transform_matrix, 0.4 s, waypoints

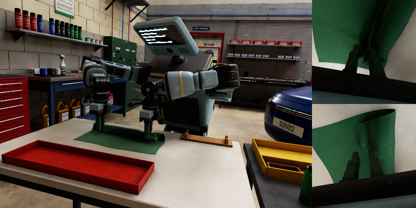R 522 -227 37, -1 0 -100, -99 -13 1, 20. L 491 13 37, -1 -1 -100, -99 -13 1, 20. Base. Camera 1301 417 354, -89 -41 -19, -43 90 6
right matrix: 0.133 -0.991 -0.006 0.522 -0.991 -0.133 -0.003 -0.227 0.002 0.006 -1.000 0.037; gripper: 0.020
left matrix: 0.133 -0.991 -0.011 0.491 -0.991 -0.133 -0.009 0.013 0.007 0.012 -1.000 0.037; gripper: 0.020
base: 0.000 0.000 0.000

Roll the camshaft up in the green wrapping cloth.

right matrix: 0.134 -0.988 -0.081 0.512 -0.991 -0.133 -0.010 -0.237 -0.001 0.082 -0.997 0.066
left matrix: 0.129 -0.988 -0.086 0.480 -0.992 -0.128 -0.018 0.021 0.007 0.088 -0.996 0.066
